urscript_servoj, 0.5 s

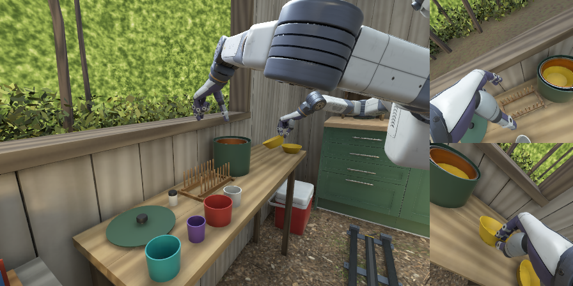R joints 52 68 -52 128 43 -72 57, 518 -272 151, 15 0 -99, 99 2 15, 0, tips 14 40 124, 25 52 126, 6 55 126, -9 40 58, -21 40 53. L joints 106 52 -93 95 83 -63 52, 632 209 284, 0 -25 -97, -100 0 0, 96, tips 15 9 124, 23 -102 125, 6 -102 125, -10 -40 66, -21 -39 60. Torso joints 656. Base. Camera 226 785 362, 55 -80 -24, -82 -57 0
servoj([0.9003, 1.1953, -0.9092, 2.2422, 0.7560, -1.2623, 0.9878]) # right
rq_move(255) # right
set_thumb([0.014, 0.040, 0.124]) # right
set_index([0.025, 0.052, 0.126]) # right
set_middle([0.006, 0.055, 0.126]) # right
set_ring([-0.009, 0.040, 0.058]) # right
set_little([-0.021, 0.040, 0.053]) # right
servoj([1.8489, 0.9033, -1.6217, 1.6643, 1.4516, -1.1052, 0.9054]) # left
rq_move(0) # left
set_thumb([0.015, 0.009, 0.124]) # left
set_index([0.023, -0.102, 0.125]) # left
set_middle([0.006, -0.102, 0.125]) # left
set_ring([-0.010, -0.040, 0.066]) # left
set_little([-0.021, -0.039, 0.060]) # left
set_torso([0.656])
set_base([0.000, 0.000, 0.0000])

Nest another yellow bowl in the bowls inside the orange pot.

servoj([1.1808, 0.8356, -0.9312, 2.0899, 0.8112, -1.5719, 0.9603]) # right
set_thumb([0.017, 0.058, 0.117]) # right
set_index([0.021, 0.041, 0.121]) # right
set_middle([0.006, 0.044, 0.120]) # right
set_ring([-0.010, 0.042, 0.056]) # right
set_little([-0.021, 0.041, 0.051]) # right
servoj([1.8485, 0.9044, -1.6215, 1.6650, 1.4522, -1.1042, 0.9052]) # left
rq_move(1) # left
set_index([0.023, -0.103, 0.126]) # left
set_little([-0.021, -0.039, 0.059]) # left
